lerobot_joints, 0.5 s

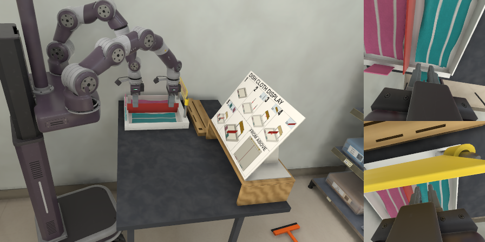R joints -17 58 8 68 0 46 37, 554 -38 97, 0 0 -100, -34 -94 0, 20. L joints -27 23 37 100 0 20 7, 372 32 97, 1 -1 -100, -34 -94 0, 20. Torso joints 743. Base. Camera -114 -1129 767, 49 70 -52, 85 -52 9
{"right_j1.pos": -17.0, "right_j2.pos": 58.1, "right_j3.pos": 7.6, "right_j4.pos": 67.9, "right_j5.pos": 0.4, "right_j6.pos": 46.3, "right_j7.pos": 36.7, "right_grip.pos": 22, "left_j1.pos": -26.9, "left_j2.pos": 22.7, "left_j3.pos": 37.1, "left_j4.pos": 99.6, "left_j5.pos": 0.0, "left_j6.pos": 19.8, "left_j7.pos": 7.1, "left_grip.pos": 21, "t1.pos": 742.7, "forward.pos": 0.0, "left.pos": 0.0, "turn_left.pos": 0.0}

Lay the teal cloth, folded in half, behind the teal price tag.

{"right_j1.pos": -14.5, "right_j2.pos": 37.1, "right_j3.pos": 11.9, "right_j4.pos": 87.8, "right_j5.pos": 0.3, "right_j6.pos": 43.7, "right_j7.pos": 34.2, "right_grip.pos": 22, "left_j1.pos": -37.9, "left_j2.pos": 8.7, "left_j3.pos": 33.4, "left_j4.pos": 109.3, "left_j5.pos": 0.3, "left_j6.pos": 28.2, "left_j7.pos": 17.9, "left_grip.pos": 21, "t1.pos": 742.4, "forward.pos": 0.0, "left.pos": 0.0, "turn_left.pos": 0.0}
